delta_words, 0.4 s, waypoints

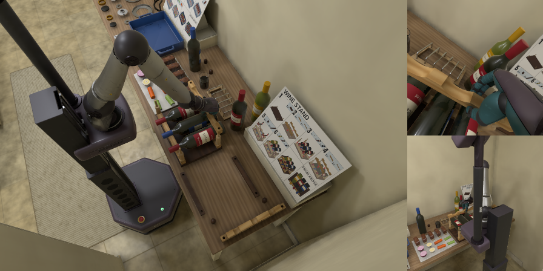R 5 1066 723, -2 100 6, 89 -1 45, 19, tips 15 28 124, 23 62 125, 6 62 125, -10 43 56, -22 42 51. Base. Camera 1255, -2 87 49, 100 2 0

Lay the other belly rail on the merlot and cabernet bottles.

R left 2 down 13 tipaway 0 close 15t502520493i498489496m499490496r500500500l501499501 B500500500
